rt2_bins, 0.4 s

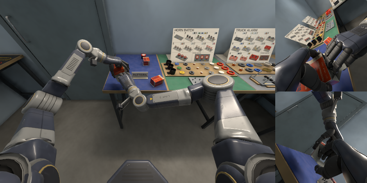R 579 100 79, 78 25 -58, 43 46 78, 24, tips 15 27 124, 21 67 125, 4 66 125, -12 67 122, -28 69 110. L 624 111 112, 8 -25 -97, -30 92 -26, 81, tips 16 1 125, 23 -96 126, 6 -94 125, -10 -43 56, -22 -42 51. Base. Head 0 46. Camera 115 1 464, 70 0 -72, 0 -100 0

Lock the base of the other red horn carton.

0 128 126 153 161 57 129 190 128 128 128 128 127 128 128 128 128 128 128 128 128 128 128 128 128 128 128 128 128 80 127 128 128 128 128 128 128 128 128 128 128 128 128 128 128 128 128 128 128 128
